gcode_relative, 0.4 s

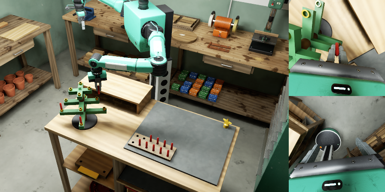R 462 -279 367, 0 0 -100, 0 -100 0, 110. L 544 416 241, 0 0 -100, -98 17 0, 11. Base. Camera 881 1820 1319, -33 -71 -62, -91 41 2

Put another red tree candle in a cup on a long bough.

T1 G91 G1 X0.0 Y-0.3 Z-0.1
T2 G91 G1 X43.4 Y-79.1 Z23.2 A0.0 B0.0 C0.0 S0.0
